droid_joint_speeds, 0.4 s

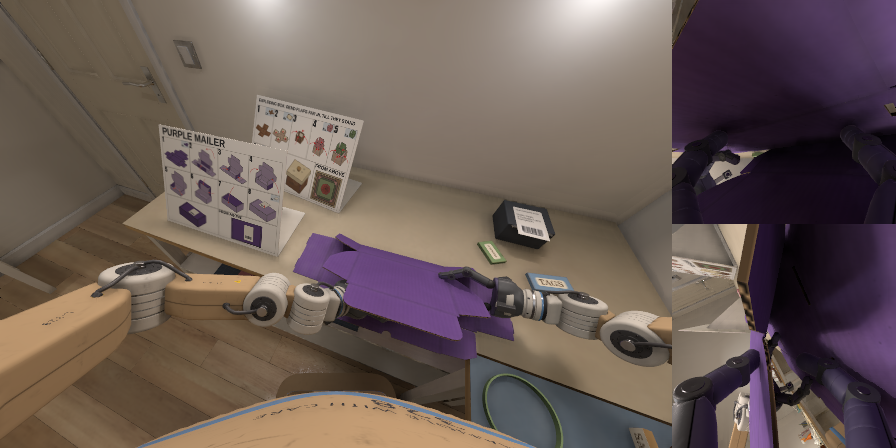R joints 63 71 -127 96 27 34 -98, 345 -271 844, 40 86 -33, -52 -8 -85, 30, tips 0 -28 148, 0 18 147. L joints 51 12 -97 100 -10 -43 -23, 343 -109 815, 40 -67 -63, 86 52 0, 100, tips 0 58 145, 0 -58 146. Torso joints 497. Base. Head 0 49. Camera 98 -2 1364, 66 0 -75, 0 -100 0

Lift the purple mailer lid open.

[0.08, 0.02, 0.14, -0.05, -0.20, 0.17, 0.64, 0.77, 0.000, -0.019, -0.001, 0.000, 0.022, -0.001, 0.00, 0.00, 0.00, 0.00, 0.00, 0.00, 0.00, 0.23, 0.000, 0.000, 0.000, 0.000, 0.000, 0.000, 0.000, 0.000, 0.000, 0.000, 0.00, 0.00]
